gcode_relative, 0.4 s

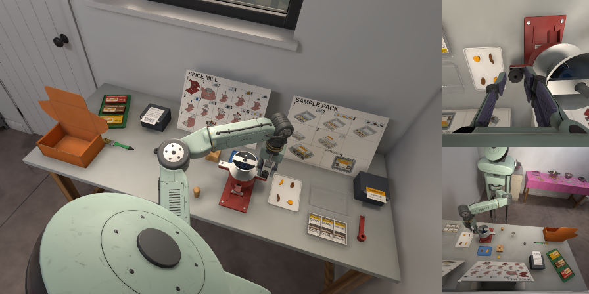R 753 -134 152, 0 -1 -100, 5 100 -1, 35. Base. Camera 60 -94 1004, 65 15 -74, 30 -95 7

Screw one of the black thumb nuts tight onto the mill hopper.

G91 G1 X0.0 Y0.3 Z-0.4 A-0.1 B0.2 C47.8 S34.8
